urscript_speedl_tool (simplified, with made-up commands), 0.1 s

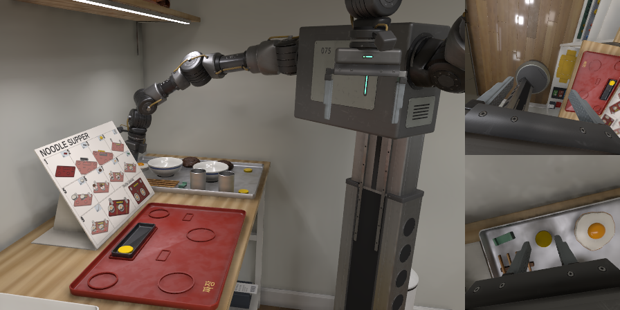R -406 478 1523, -24 97 4, 17 0 99, 48. L 244 117 733, 0 100 0, -97 0 23, 110. Base. Camera 1324, 1 26 96, 100 -2 0

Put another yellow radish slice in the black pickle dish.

right: speedl(in_tool([0.009, 0.005, 0.013, 0.00, 0.00, 0.00]), a=5)
right: rq_move(143)
left: speedl(in_tool([0.000, 0.000, 0.000, 0.00, 0.00, 0.00]), a=5)
left: rq_move(0)
set_base([0.000, 0.000, 0.00])
